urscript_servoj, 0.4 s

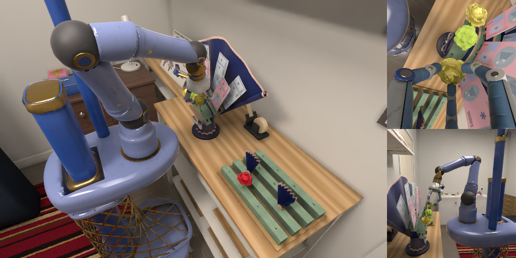R joints -45 -34 -46 139 -5 48 -1, 356 12 276, 26 35 -90, 96 1 28, 40, tips 0 -28 146, 24 14 146, -24 14 146. Torso joints 594. Base. Camera -6 -645 754, 34 68 -65, 89 -46 -2
servoj([-0.7830, -0.5878, -0.8097, 2.4274, -0.0788, 0.8460, -0.0156])
rq_move(183)
set_thumb([0.000, -0.028, 0.146])
set_index([0.024, 0.014, 0.146])
set_middle([-0.024, 0.014, 0.146])
set_torso([0.594])
set_base([0.000, 0.000, 0.0000])

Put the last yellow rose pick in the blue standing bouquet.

servoj([-0.8015, -0.5914, -0.8471, 2.4277, -0.0646, 0.8302, -0.0419])
rq_move(210)
set_thumb([0.000, -0.018, 0.142])
set_index([0.013, 0.008, 0.142])
set_middle([-0.013, 0.007, 0.142])
set_base([0.000, 0.000, 0.0004])
